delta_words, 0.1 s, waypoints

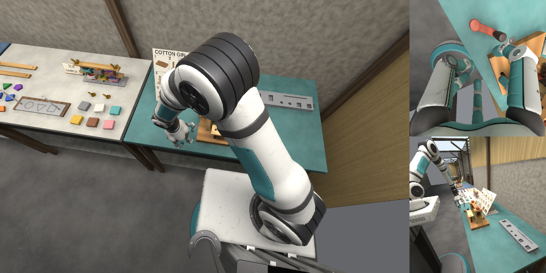R -103 791 374, 17 98 12, 98 -18 4, 57, tips 0 -26 146, 53 -17 147, 33 46 147, -16 21 147, -24 -8 147. Base. Camera 1723, 0 90 43, 100 0 0

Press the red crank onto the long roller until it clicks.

R left 25 down 16 away 17 tipaway 1 cw 1 tipright 1 close 6t500501500i492503500m495493500r500499500l500500500 B501500500
